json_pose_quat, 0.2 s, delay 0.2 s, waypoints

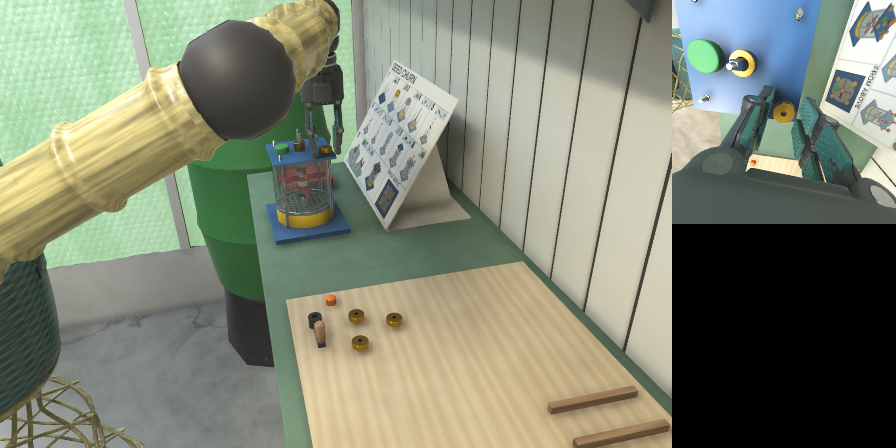R 742 79 193, 0 1 -100, 97 -25 0, 32. Base. Camera 445 -900 555, 26 84 -47, 94 -33 -6
{"arm": {"position": [0.742, 0.079, 0.193], "rotation": [0.003, -0.791, -0.612, -0.001], "gripper": 0.032}, "base": [0.000, 0.000, 0.000]}

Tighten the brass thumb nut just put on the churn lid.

{"arm": {"position": [0.743, 0.079, 0.193], "rotation": [0.004, -0.460, -0.888, 0.001]}, "base": [0.000, 0.000, 0.001]}
